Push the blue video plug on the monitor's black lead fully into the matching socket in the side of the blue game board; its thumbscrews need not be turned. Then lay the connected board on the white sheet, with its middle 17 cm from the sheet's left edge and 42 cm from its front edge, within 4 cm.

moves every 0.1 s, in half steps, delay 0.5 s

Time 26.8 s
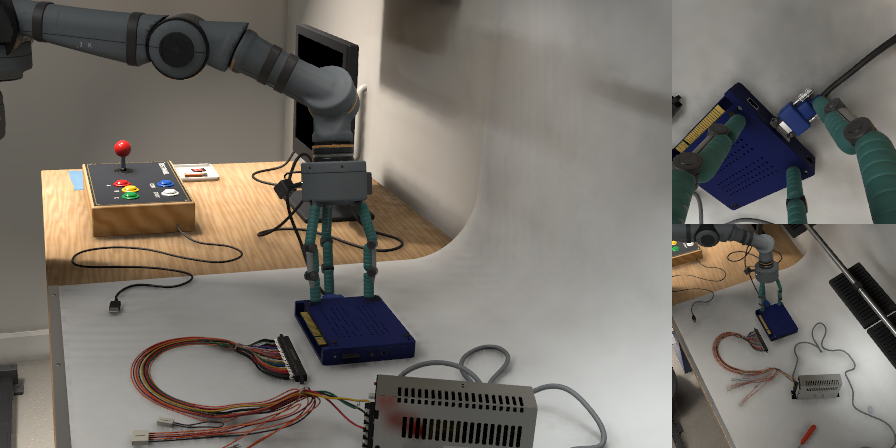C518 R506632568508596474474527593081e444545591

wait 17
R495536490500502502490
R495536490502502502500
hold
R495538490504502504500
R496540492506502504500
hold
hold
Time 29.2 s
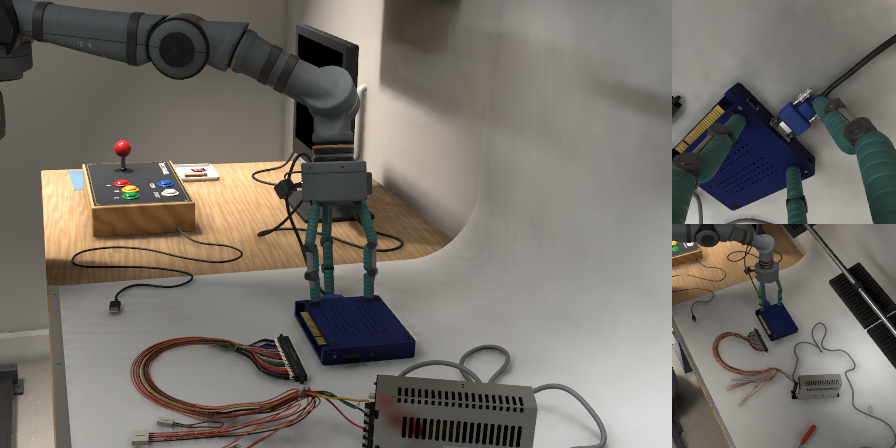C518 R506632568508596474474527593081e444545591

hold
hold
hold
hold
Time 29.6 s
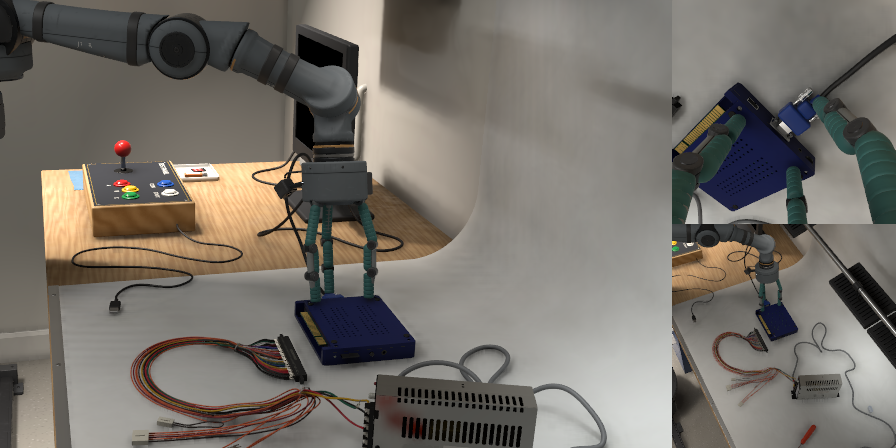C518 R506632568508597475474526593081e444545591

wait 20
R496532494504502504510
R498522496504502504503
R498506500
R498490504502500500500
R498482504502492496500
R500482504499486492500
R502490506499478488500
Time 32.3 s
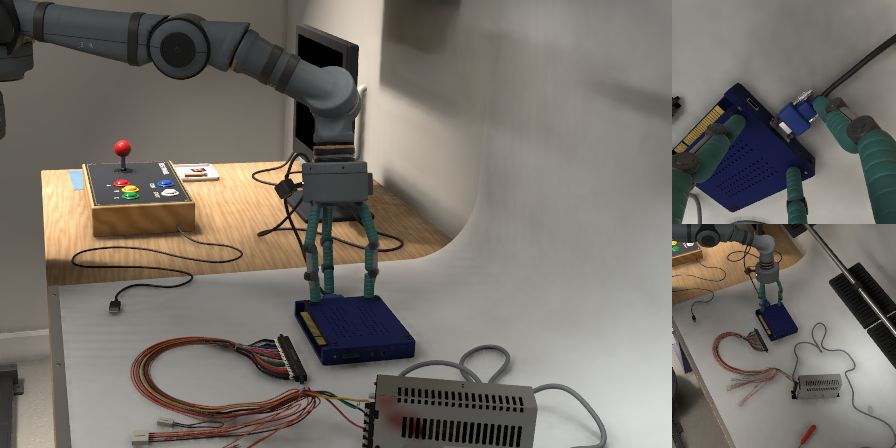C518 R506633568507597476474525593090e445545590

R506496508499472486496
R506498508499472484500e452502507
R507498510497472482495
R506498508497470482500
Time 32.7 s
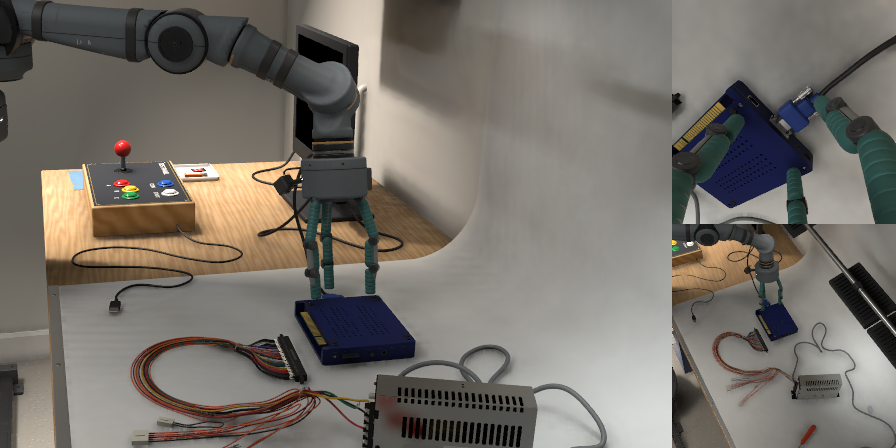C518 R506629569513597477468526591084e441542591

R506498508499470482500
R506500508499472484500
R504500508497472484496
R504500508499474484500
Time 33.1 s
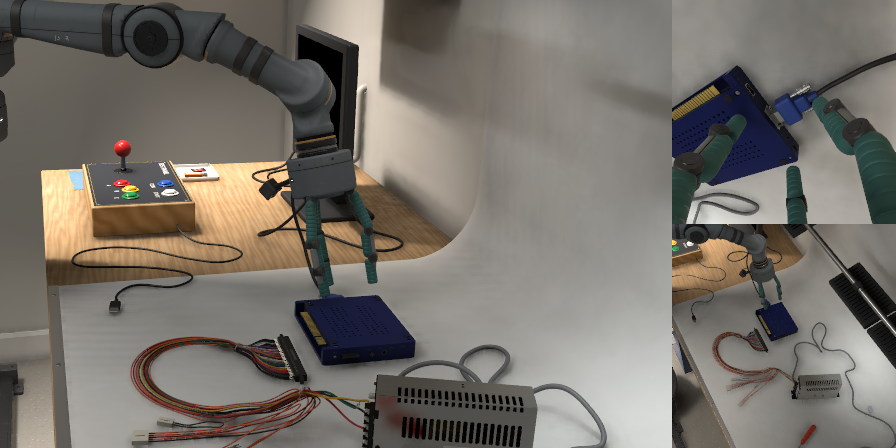C518 R507629570527594480454531583078e431542593

R504498506499478486500
hold
hold
R500502502500500500500
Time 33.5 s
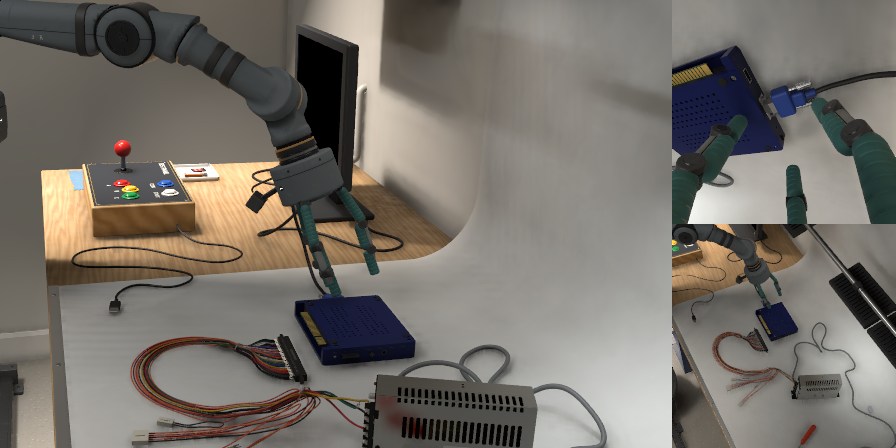C518 R508628572543589486441539571074e422542592

hold
hold
R498508496
R496514492500502500500
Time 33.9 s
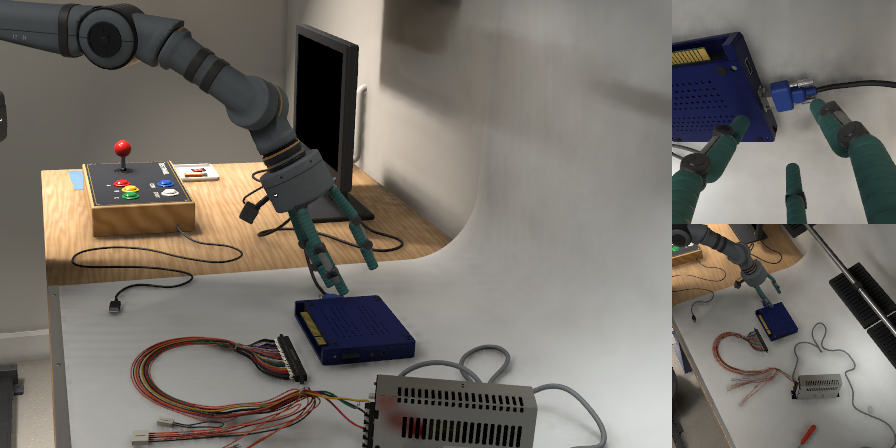C518 R509628573549586491437543565073e419542591

R496516492
R498516498500500500496
R498516498
R498522496500500502495
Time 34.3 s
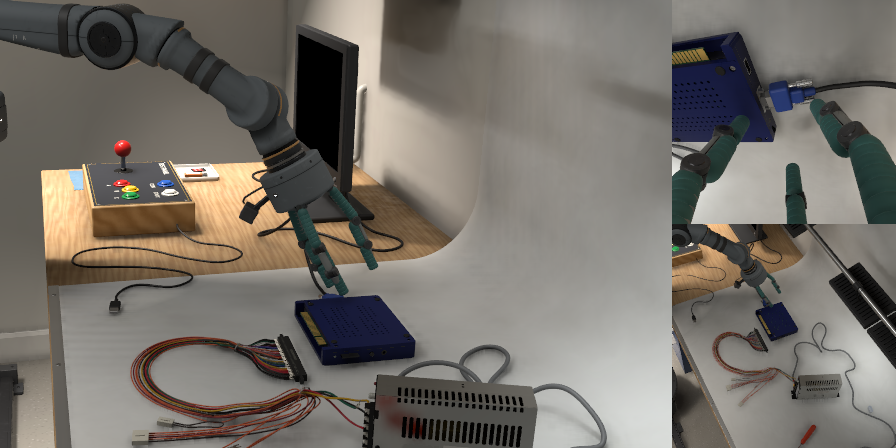C518 R509629573549586491437543565073e418543591

R500526496
R500532494504500504492
R500536494
R498540494504500504488
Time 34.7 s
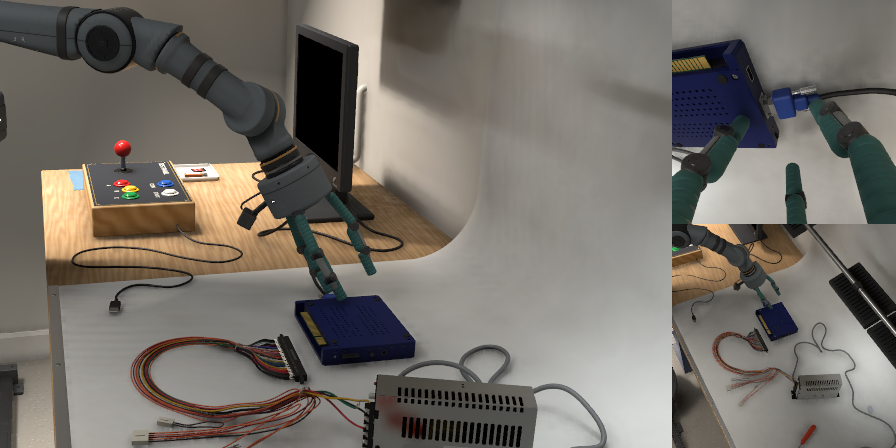C518 R508630572550586490438544565071e418544590

R498544494506500504500
R498544492506500504487
R497546490
hold
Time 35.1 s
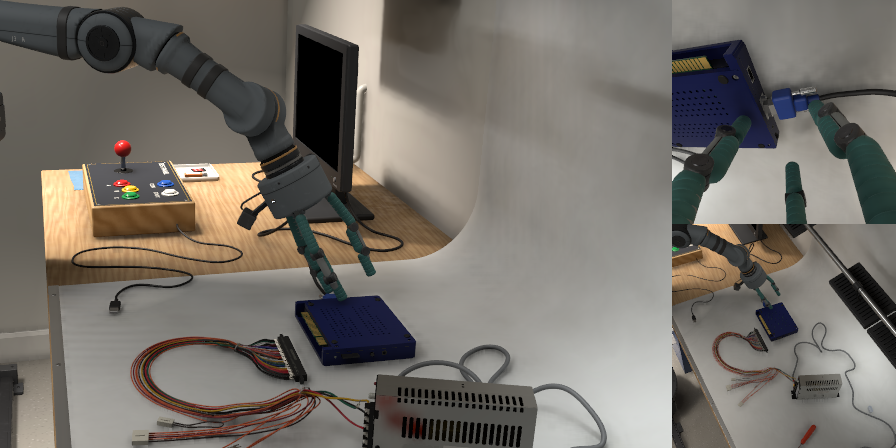C518 R508630571550586490438544565069e419544590

R497546490
R508506499500500500503
hold
hold
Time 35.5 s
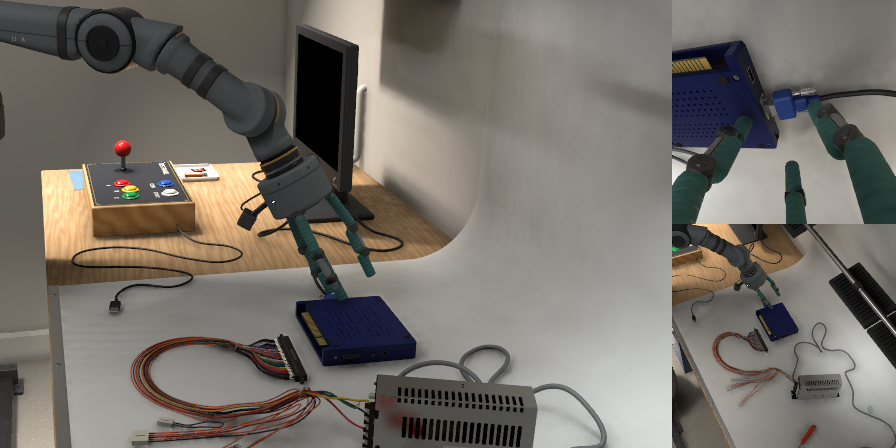C518 R508630571550586490438544565067e419544590

hold
hold
R500502498504500504500
R500500496508502507500
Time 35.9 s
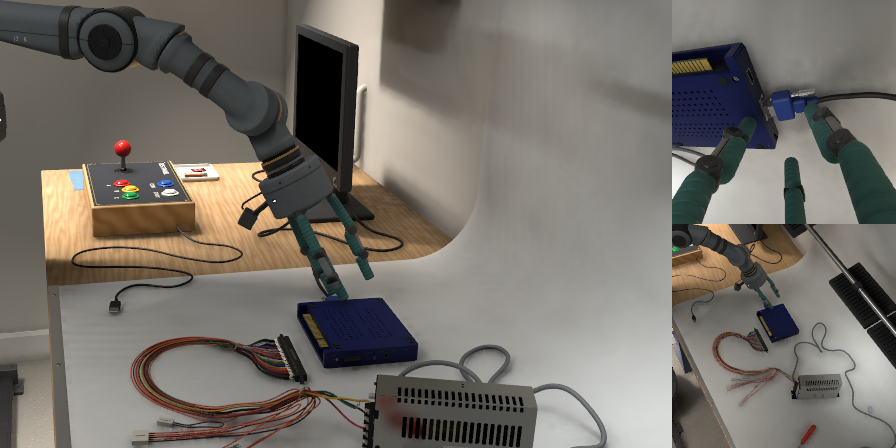C518 R509630570549586489437544564065e419543590

R500500494507500510500
R498502492505500510494
R499508492502500508500
R499514492500500506492
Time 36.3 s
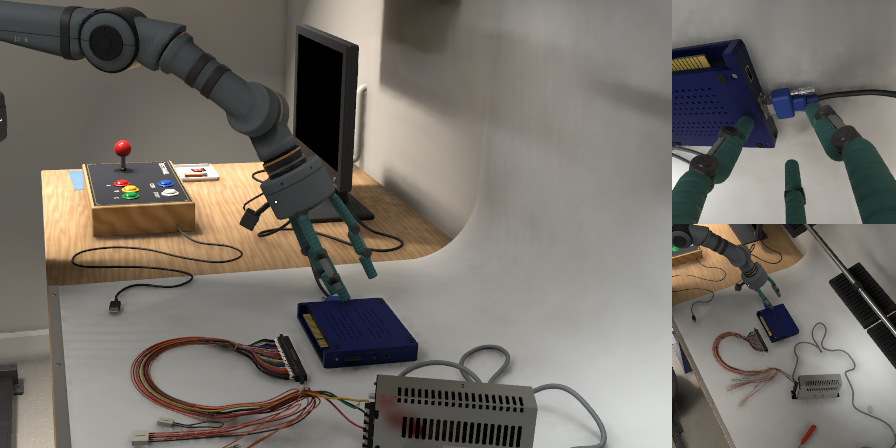C518 R509630570549587490437543565065e420543589

R502516496
R502520500500500500495
R502522500
R502524500502500500493
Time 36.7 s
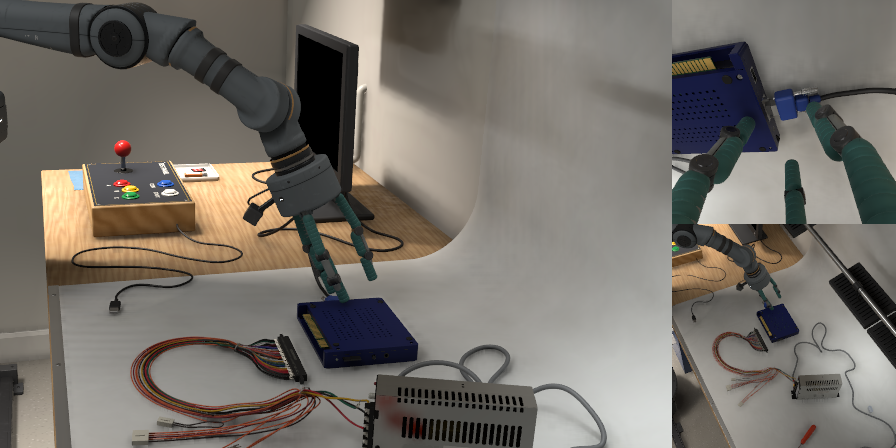C518 R509630568542590493435536567062e425541587

R502528500506500502500
R502530500508498501493
R502532502508498503500
hold
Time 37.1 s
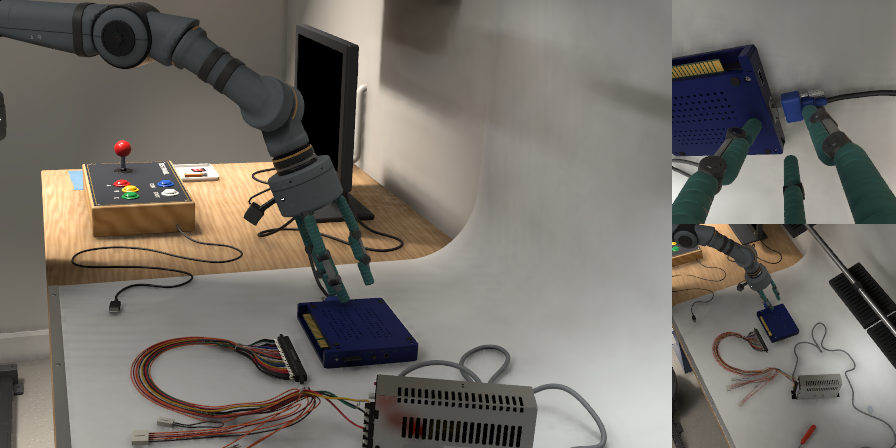C518 R509630567542590491435537566053e425541587

R502532504
R502532504506498502500
hold
R502532506
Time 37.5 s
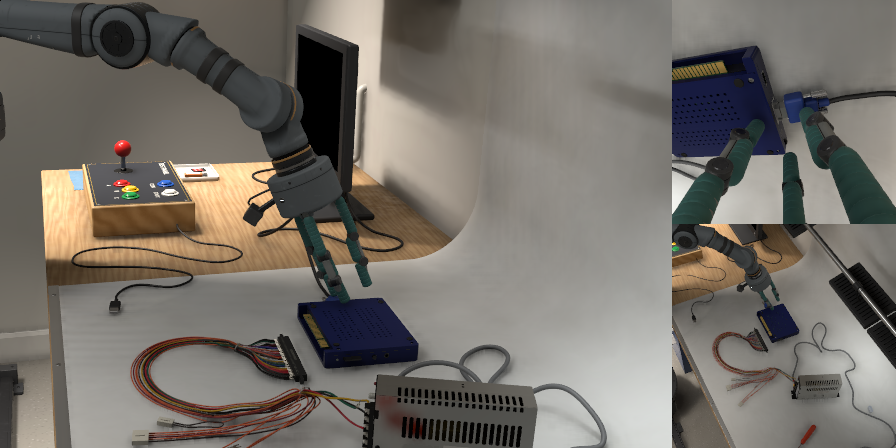C518 R509630567541591493435535567047e426541586

hold
R502530506508500501500
R500524506514500503500
R501522510514498505505
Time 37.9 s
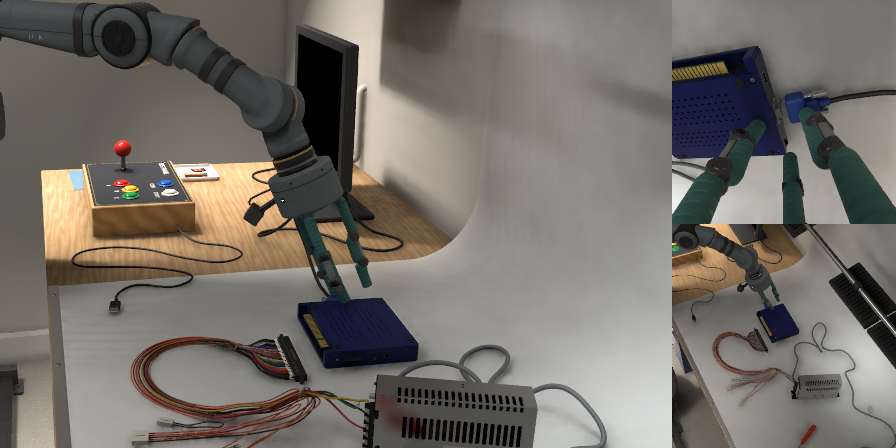C518 R509630566541591493435535567046e426541586

R501522516512498503500
R501522520506498502509
R499524516498500500500
R499524516494500498500
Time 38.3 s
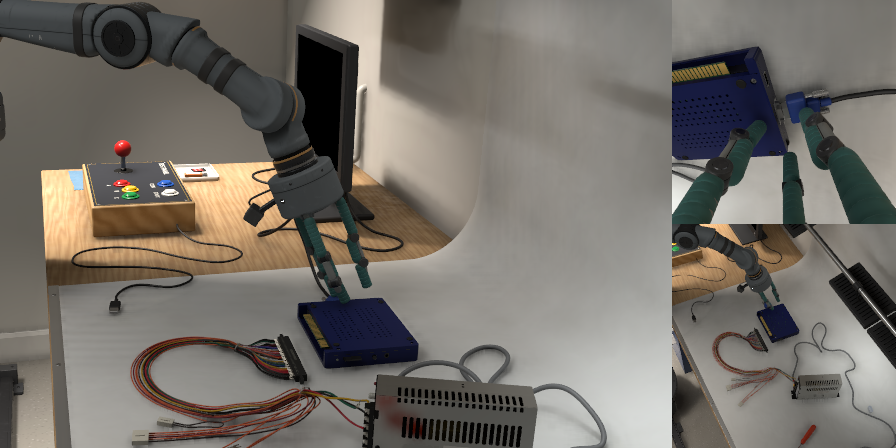C518 R509630566540591495435532569045e427541584

R499526514492500499500
R499526512494500500500
R499528508498500500500
R498528506502500500491
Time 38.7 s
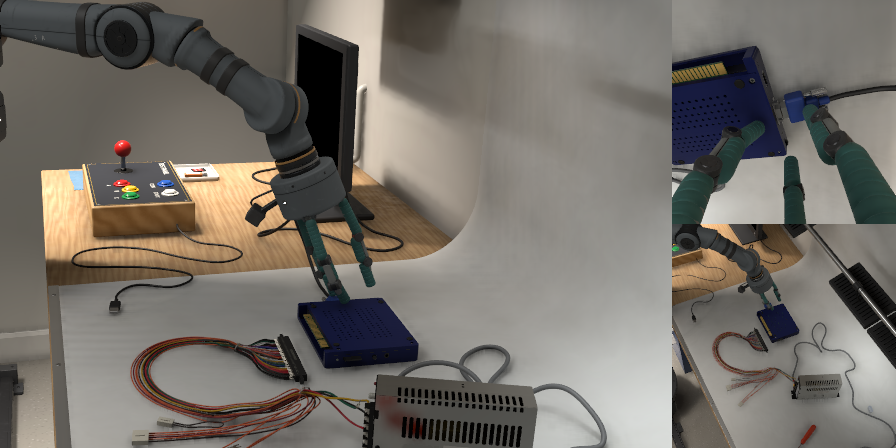C518 R509630566540592496435532569056e427541584

R498528504
hold
hold
hold
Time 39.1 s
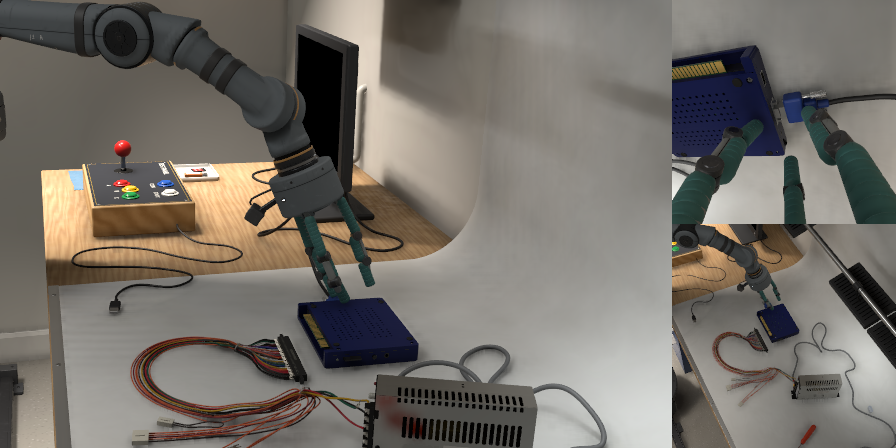C518 R509630567542590490435537566055e426541587

hold
hold
R498534504
R498536504506500504495
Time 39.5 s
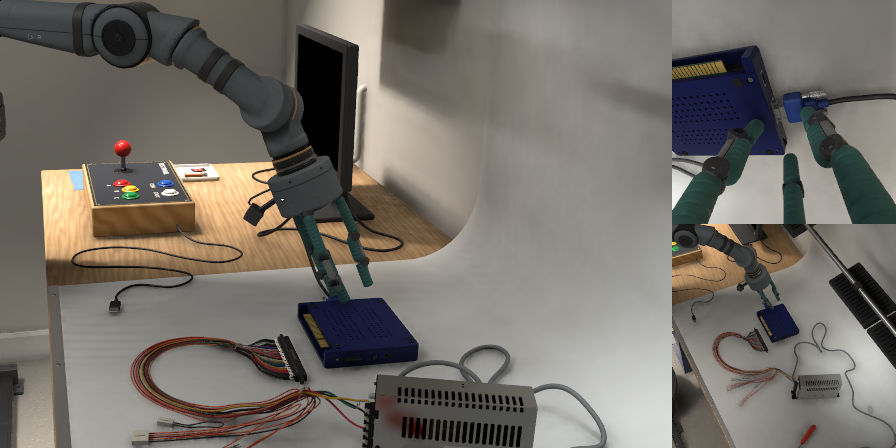C518 R509630567542590490435538566049e426541587

R496538504
R496540504
R496542504506500504494
R496540504506500504494
R498540504508500503500
R498540506508500505497
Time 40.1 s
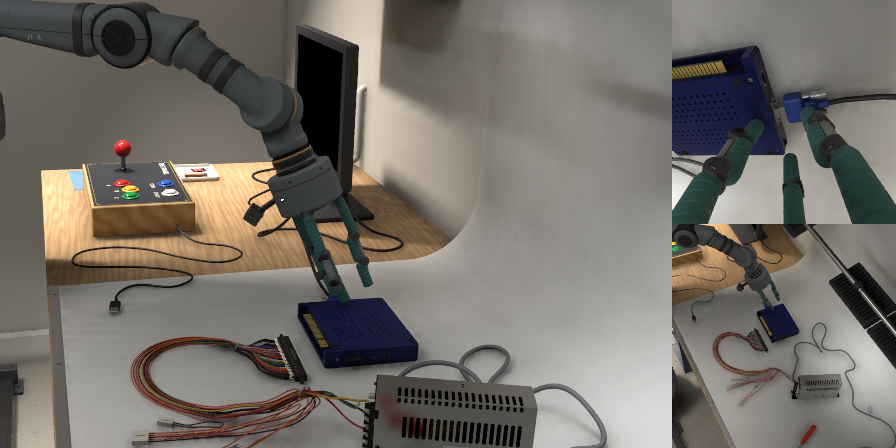C518 R509630567542590490435537566049e426541587

R499540508508500505500
R499538510510498503500
hold
hold
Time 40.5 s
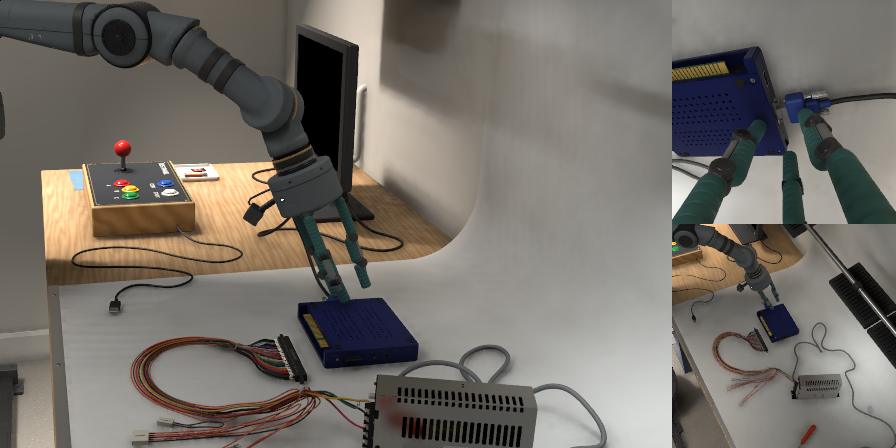C518 R509630566541591490435537567042e426541586

hold
R499528510504500502500
R500518506
R500506504504500500500
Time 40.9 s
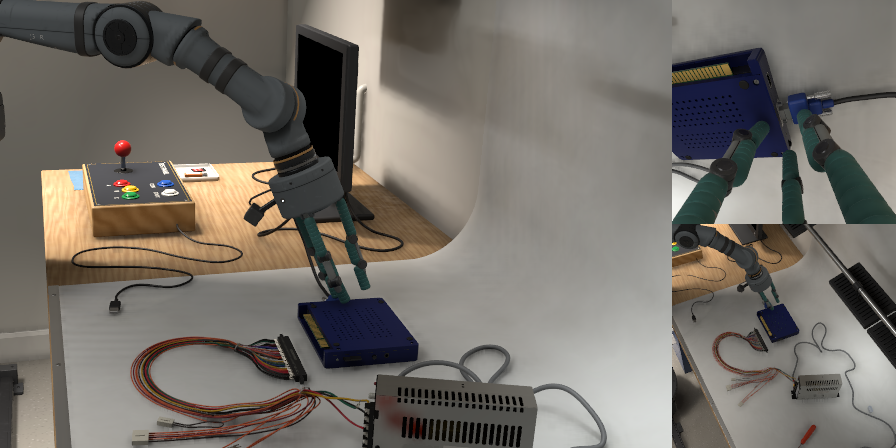C518 R509630565541591492435535568040e427541585

R502496502502498500500
R500492502492496502500
R498494500482494507511
R494498506471488514500e516502537
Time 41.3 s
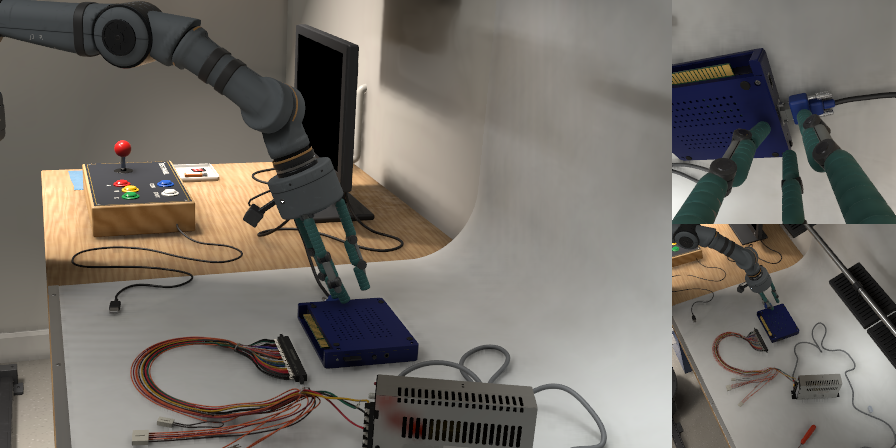C518 R509630565541591492435535568040e426541585

R492498504461486520500
R494498506457486521500
R494500502455484521500
R492504502455484521500
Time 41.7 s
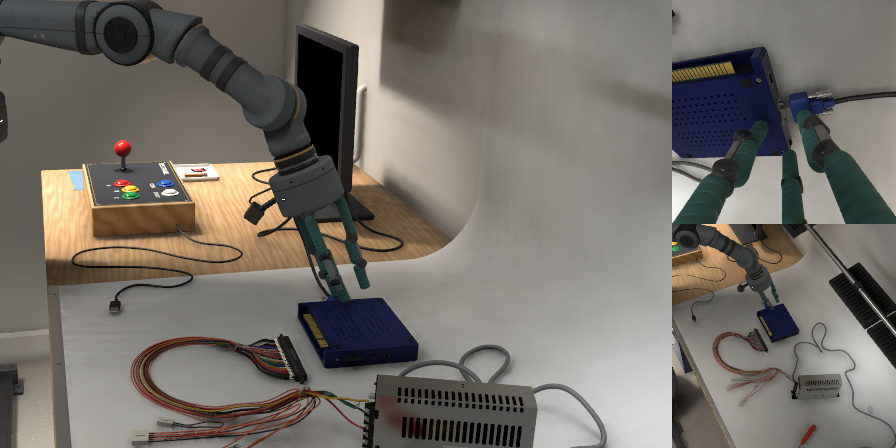C518 R508629565539591489433537565040e427539588

R494504504455484521500
R496508504455484521500
R496508504457486519500
R496506502465488514500
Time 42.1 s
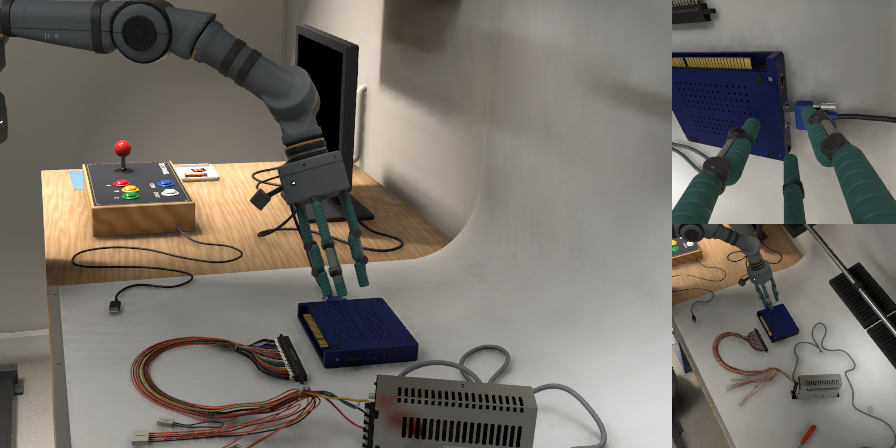C518 R507629567528590467422542546052e432541598

R496504502475492512500
hold
R500502500496498502500
hold
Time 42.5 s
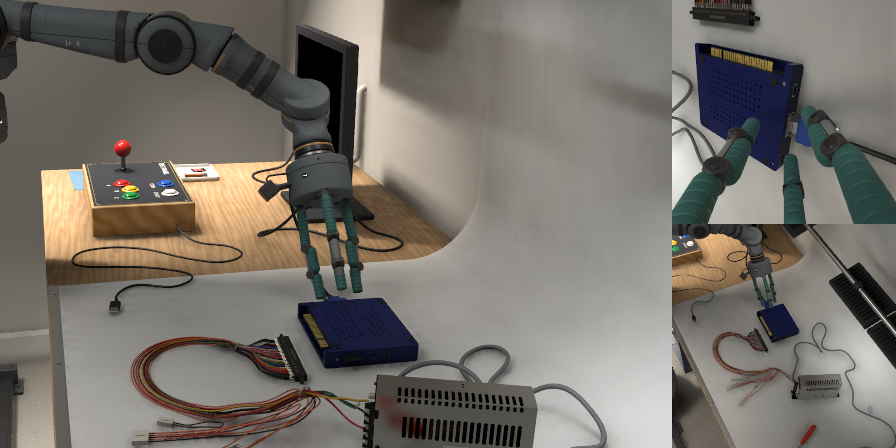C518 R506630567520578441411540522052e438549607

hold
R500500500
hold
R500504502496500498500
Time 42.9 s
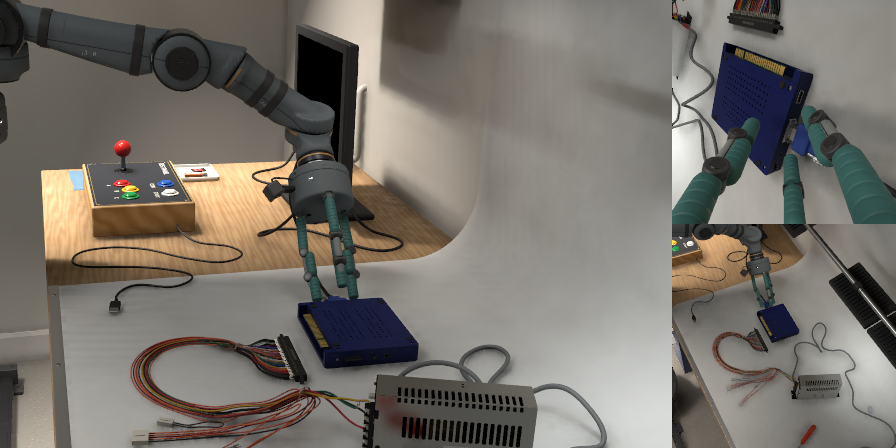C518 R505630568519570431408536512052e439553610

R502508508490500497500
R504512508488500497500
R504514504490500497500
R500512500
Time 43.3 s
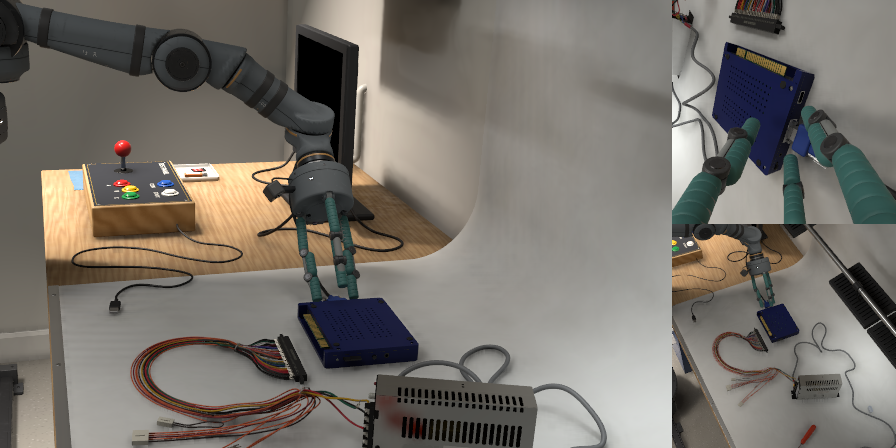C518 R505630568519570431407536511052e439553610

hold
hold
R500502500500500500491
hold
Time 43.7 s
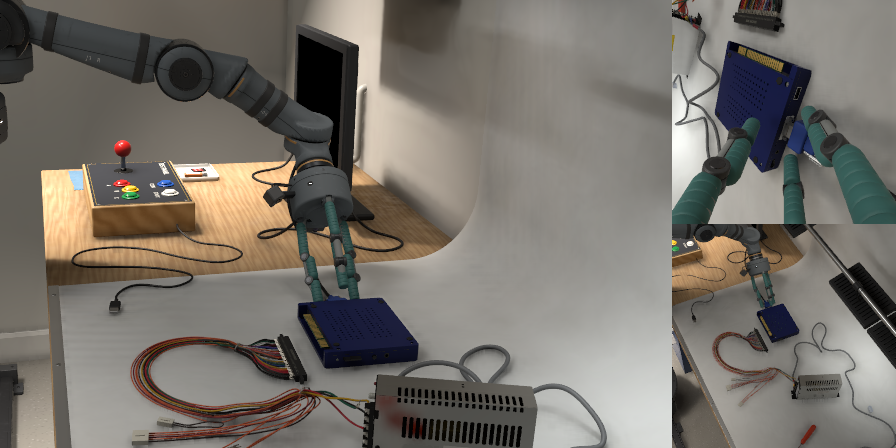C518 R506633569520563425408539509052e440559612

R502502500
hold
hold
hold
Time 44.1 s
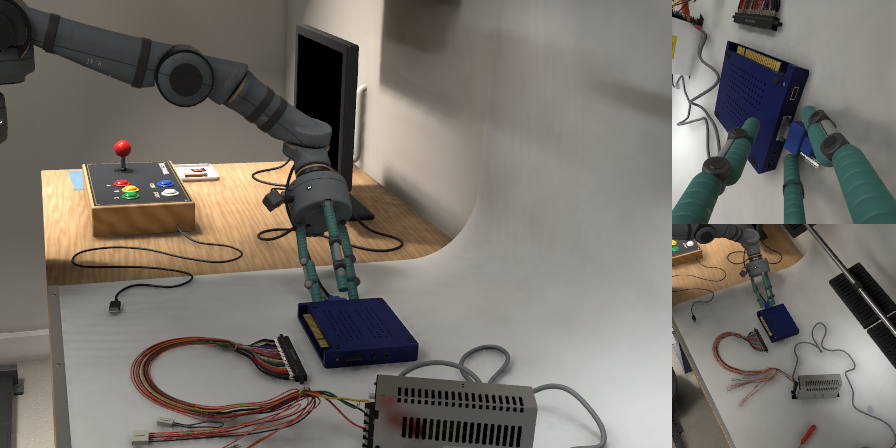C518 R506633569520563425408539508052e440559612

R500500500500500500493
R500502500
hold
hold
hold
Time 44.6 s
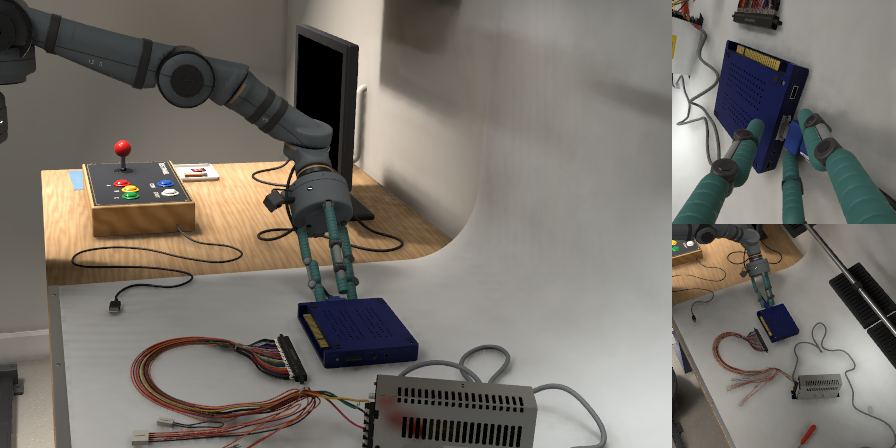C518 R506634569520563425408539509043e440560612

hold
R500500502502500500500
R498498506504500502500e494496500
R497496512508500503500
R495496516510500503500
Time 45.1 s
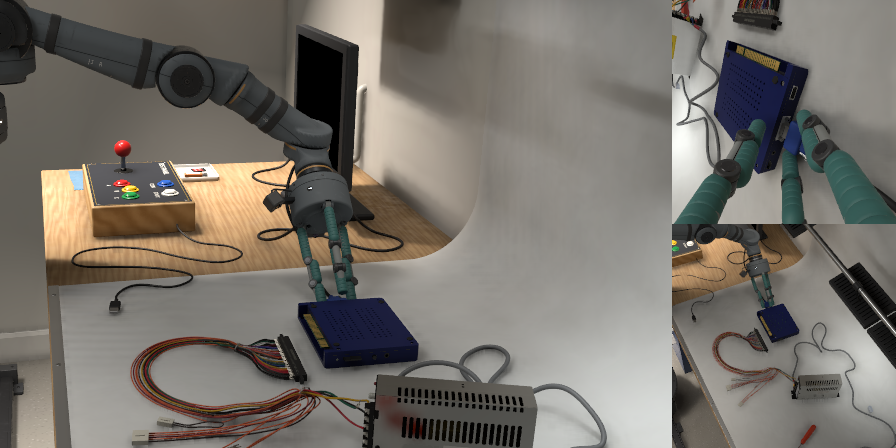C518 R506634569520563425408539509039e440560612

R495496516510500501500
R497498512508500501500
R499498508
R500500502502500500500
R500500500
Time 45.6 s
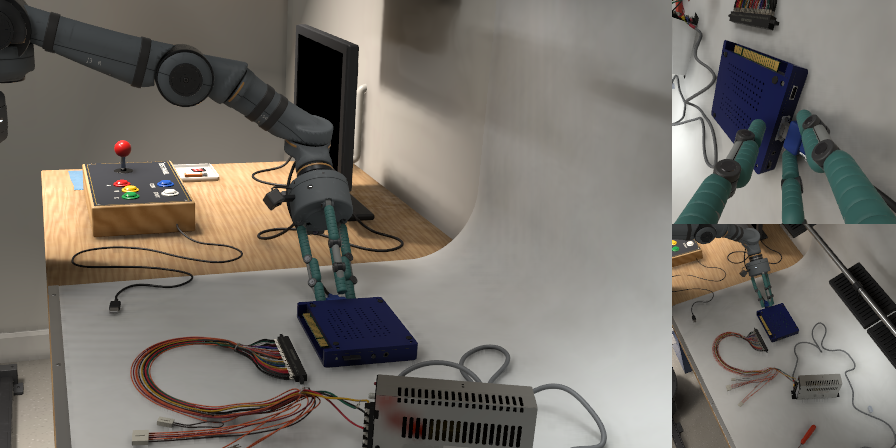C518 R506633570519567428408537510039e439558612

hold
hold
R497498514502504500500
R494498524504506500500
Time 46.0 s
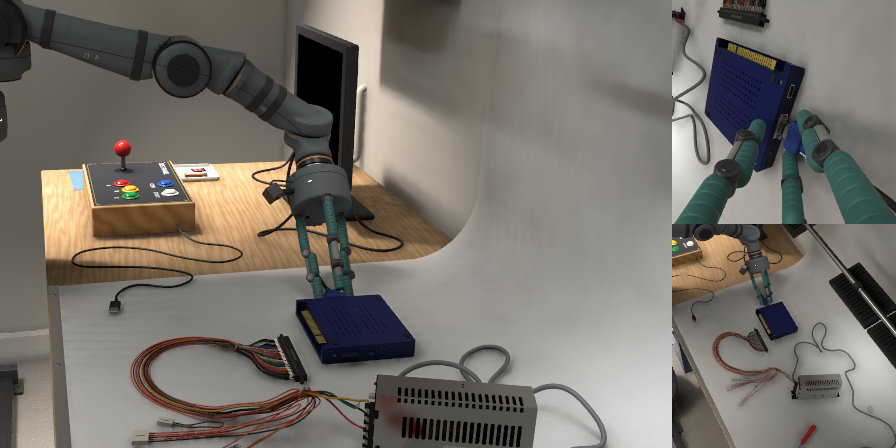C518 R505633573519570431408536512039e439556613

R495498520
hold
hold
R500502498
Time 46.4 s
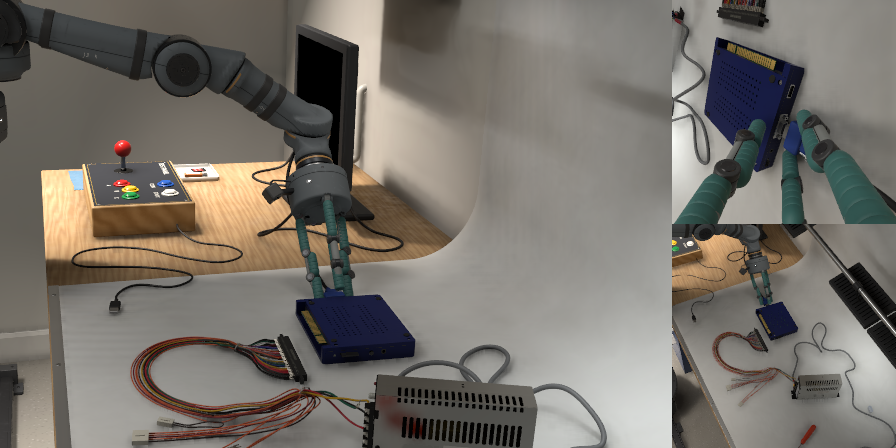C518 R505633574518571432408536513039e439555613

R502502494
R506502472
R513502451
R512500461
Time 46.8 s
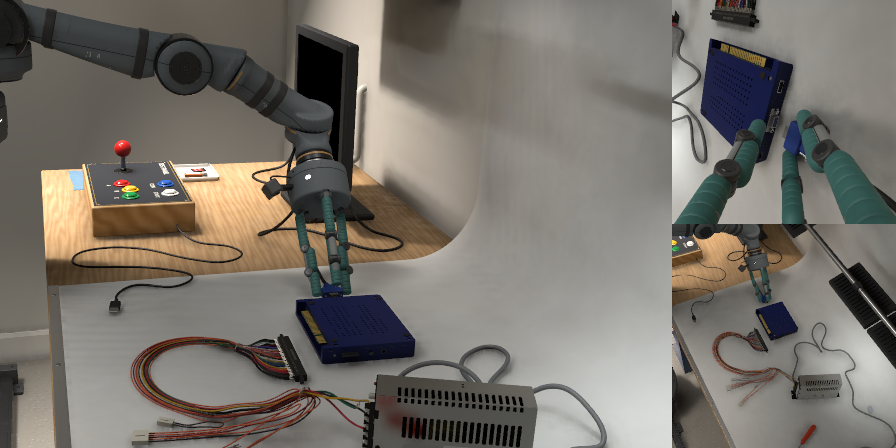C518 R504632576517572432408536515039e439555614

hold
hold
hold
hold
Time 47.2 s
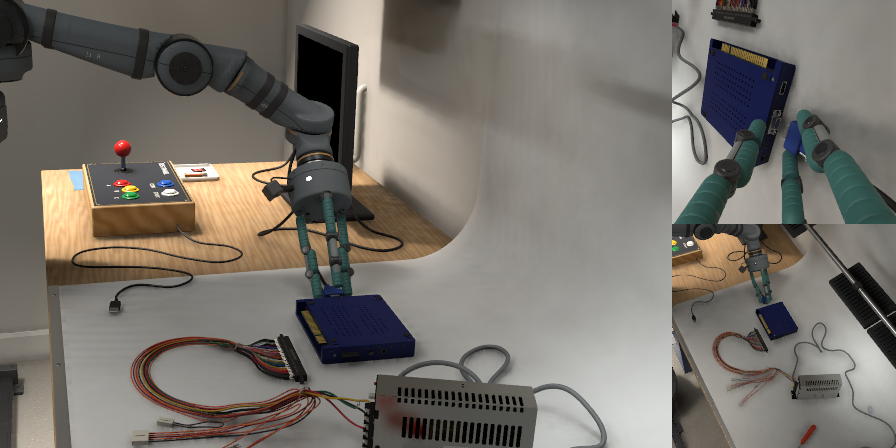C518 R505633572517571432408536515039e440555611

R500500500
hold
hold
hold
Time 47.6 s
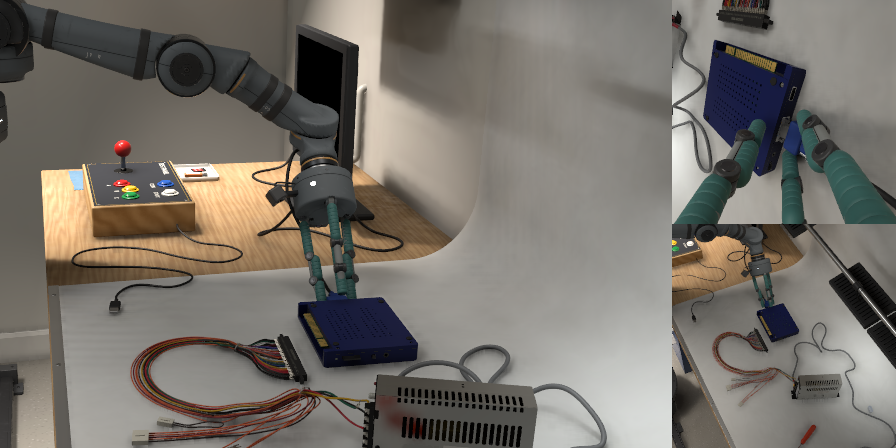C518 R506633569517572432408536515039e441555610

hold
R499500508
R497500514
R497500518
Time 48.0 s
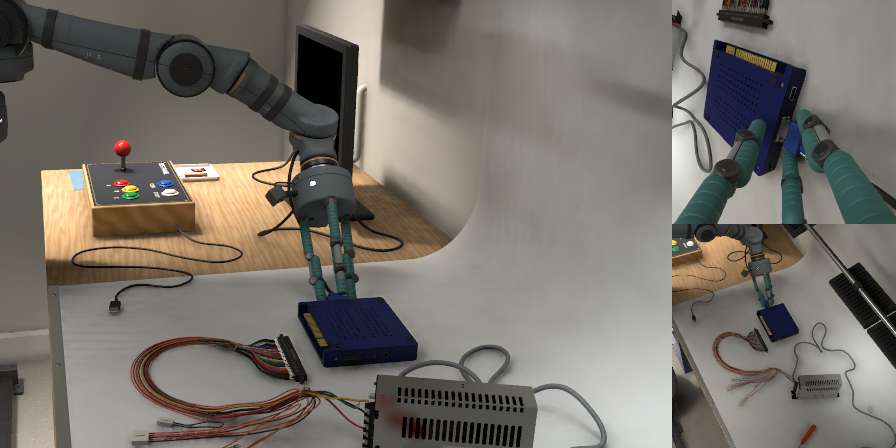C518 R506633569517572432408536515039e441555610

R497500518
R497500512
hold
hold
hold
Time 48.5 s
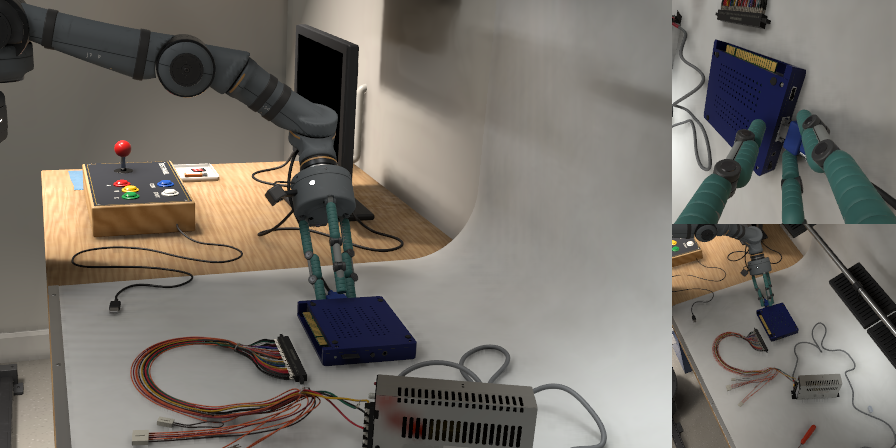C518 R506633571517571432408536515039e441555611

R505500482
R510500467e505504480
R508500471e507510484
hold
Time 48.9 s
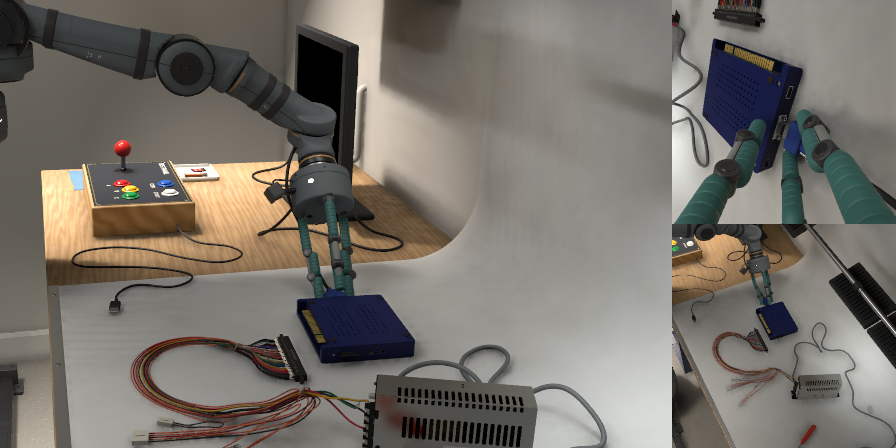C518 R505633573517572432408536515039e440555612

hold
hold
R500498502500500500500
hold
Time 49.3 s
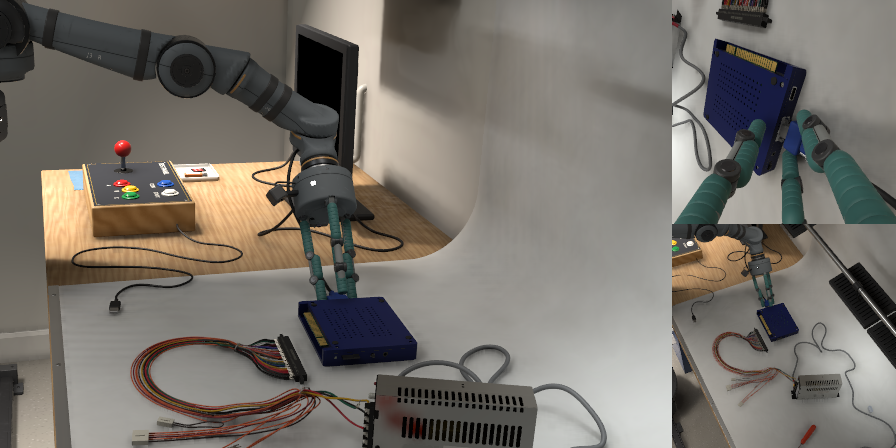C518 R506633568517572433408536515039e441556609

hold
R500498500496500498500
R500500498492500497510
R500500496492500499505
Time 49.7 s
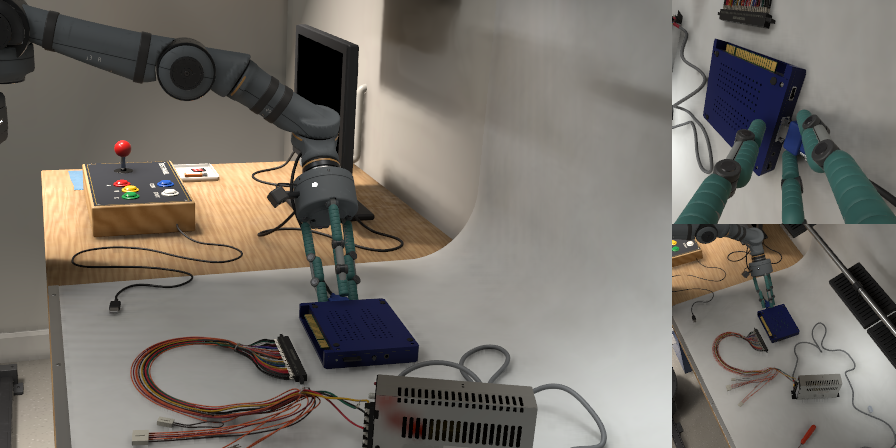C518 R507633568517572432408536515039e441556609

R502500496496500500508
R500500498498500500500
R500498498498500500508
R498496500500500500500
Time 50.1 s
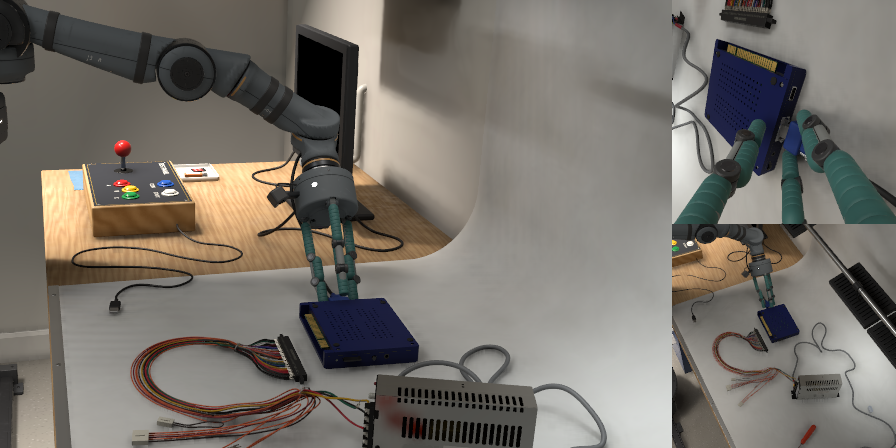C518 R507633568518569430408538514041e441557610

R500494500502500500509
R500488504512500495500
R500482506521502491529
R501478508531502484500
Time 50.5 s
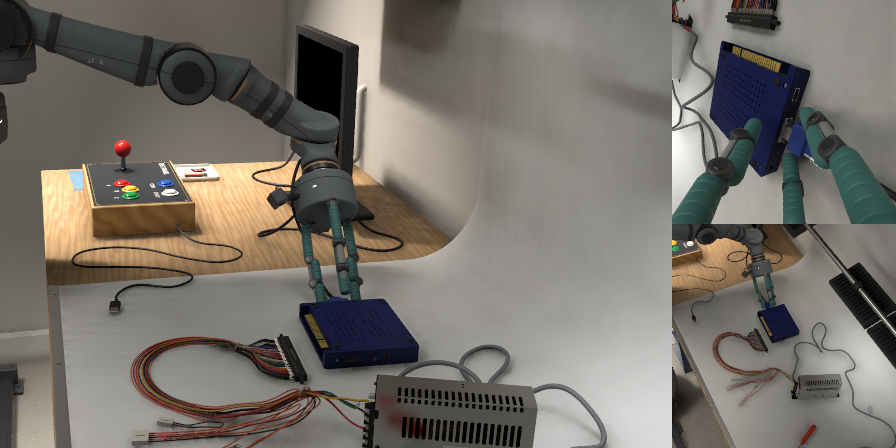C518 R507633567517568428408538513051e441558610

R502482508539500482500
R502486508541500481500
R504490508541502481500
R507496510543502481500e465470456
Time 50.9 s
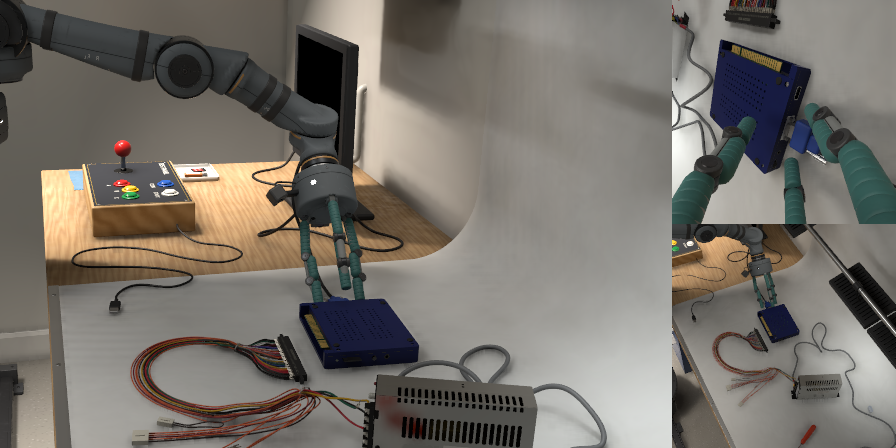C518 R507630568520573434410540517063e439553609

R509500511543502481500
R509502511543500479500
R507502510541500481500
R504502506535500484500
